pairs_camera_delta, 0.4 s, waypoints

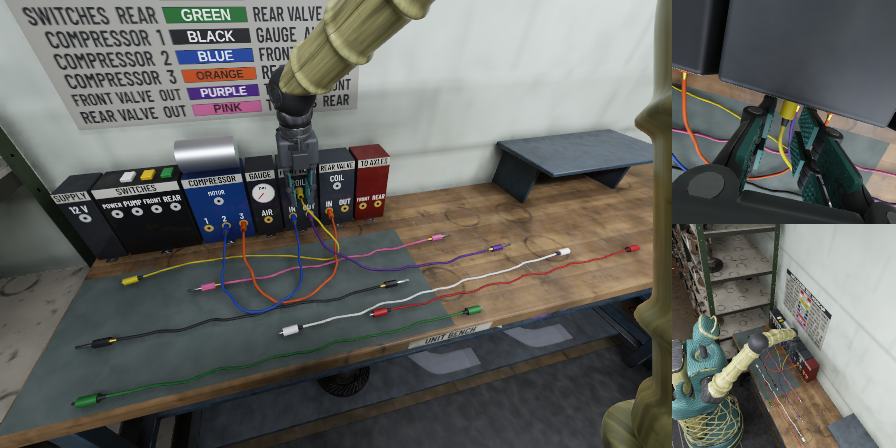R -83 -71 665, -2 74 68, 97 -15 19, 26. Head -4 39. Camera 499, 0 -78 -62

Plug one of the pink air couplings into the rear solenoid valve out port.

position x=+28 y=-16 z=-37 rotation rx=+0.0 ry=+6.6 rz=+5.3 grip=+4
